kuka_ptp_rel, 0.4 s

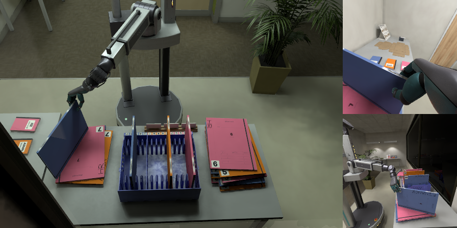R joints 34 85 112 138 58 -77, 587 -483 253, 41 -23 -88, -40 -91 6, 20, tips 16 31 122, 21 65 123, 4 65 123, -13 65 120, -28 77 107. Torso joints 713. Base. Camera 1646 -231 1359, -63 17 -76, 22 97 3

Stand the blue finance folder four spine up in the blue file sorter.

PTP_REL {A1 -2.83, A2 1.07, A3 80.7, A4 -3.82, A5 4.93, A6 -1.16}
GRIP(19.1)
SET_thumb({thumb_x -1.5, thumb_y -0.2, thumb_z 0.2})
SET_little({little_x -0.5, little_y -4.9, little_z -0.1})
